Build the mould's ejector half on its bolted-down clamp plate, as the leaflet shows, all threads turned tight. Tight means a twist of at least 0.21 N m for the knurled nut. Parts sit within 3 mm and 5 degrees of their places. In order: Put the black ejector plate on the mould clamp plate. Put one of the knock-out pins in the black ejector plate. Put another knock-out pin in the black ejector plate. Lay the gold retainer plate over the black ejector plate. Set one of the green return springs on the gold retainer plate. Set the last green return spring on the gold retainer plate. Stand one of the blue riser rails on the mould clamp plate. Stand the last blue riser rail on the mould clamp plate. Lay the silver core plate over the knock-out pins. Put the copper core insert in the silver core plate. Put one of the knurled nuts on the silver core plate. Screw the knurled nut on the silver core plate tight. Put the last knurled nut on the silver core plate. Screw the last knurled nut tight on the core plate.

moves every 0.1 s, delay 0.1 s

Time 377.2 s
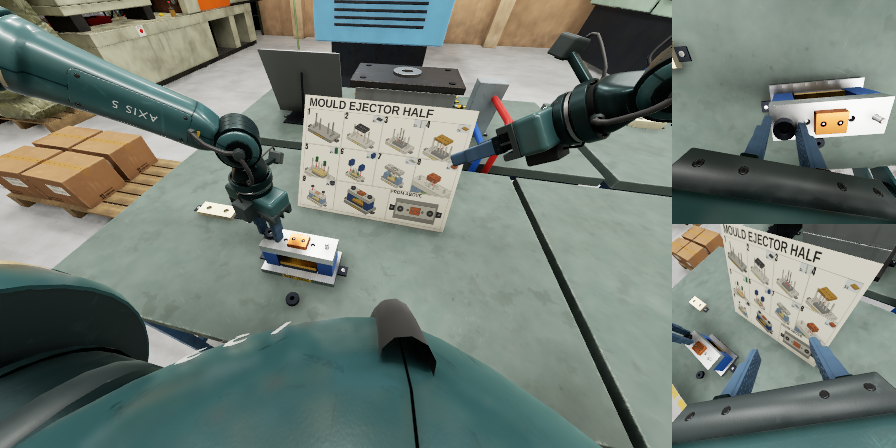C549 R561553342462571559584500554068e630534254 L467596327501600501594499467034e408499303 E513548

L500500500499446500500e498503501
L500500500500446500500
L500500500500447500500e499500500
L500500500500447500500e497504500
L500501500499446500500
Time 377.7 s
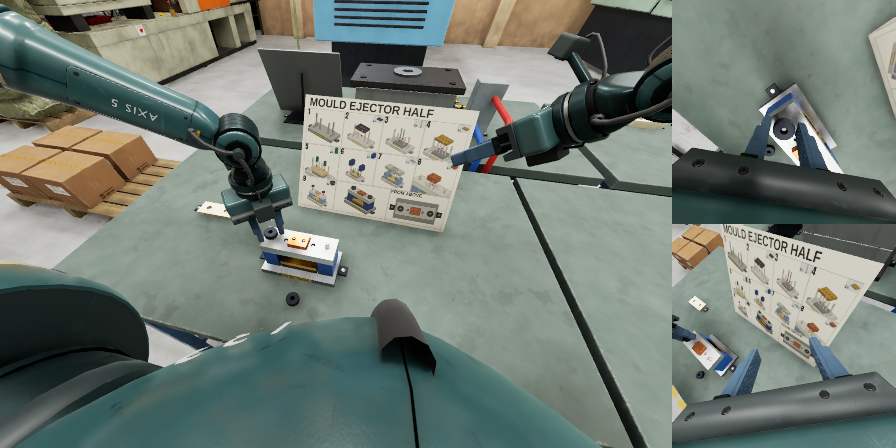C549 R561554342462571559584500554068e630534254 L467596327501600501577499564034e407500303 E513548

L500500500499446500500e506492499
L500499500500446500500
L500500500500450500500
L500500500500470500500
L500500500500490500500
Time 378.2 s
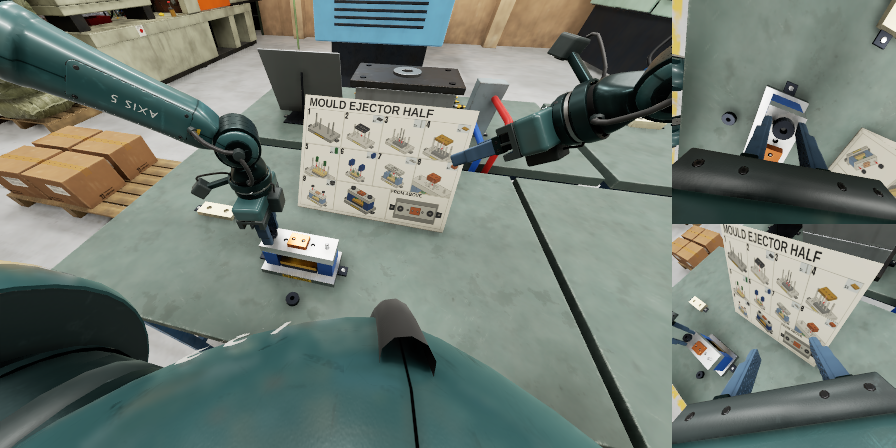C549 R561554342462571559584500554068e630534254 L467596327501600501492499600034e411495302 E513548

L500500500
hold
L500500500500504500483
L500500500500523500500e493508501
L500500500500544500500
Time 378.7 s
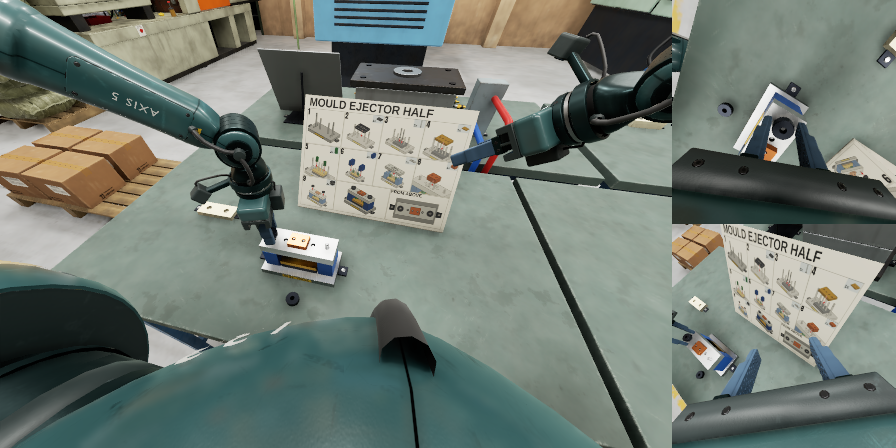C549 R561554342462571559584500554068e630534254 L467596327501600501495499600028e410497302 E513548

L500500501500553500500
L500500501501555500500
L499500501501555500500e491511501
L499500501501554500500
L499500501501554500500
